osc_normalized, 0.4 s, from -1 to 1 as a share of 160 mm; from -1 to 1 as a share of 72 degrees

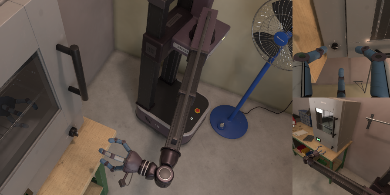R 117 -952 1141, -97 -23 -2, -14 55 82, 81, tips 0 -49 147, 42 24 147, -42 24 147. Camera 425 -1223 2117, -28 49 -83, 80 59 7

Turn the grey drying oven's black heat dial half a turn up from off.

[0.000, -0.001, -0.175, -0.003, 0.013, 0.000, -0.15, 0.000, 0.000, 0.000, 0.000, 0.000, 0.000, 0.000, 0.000, 0.000]
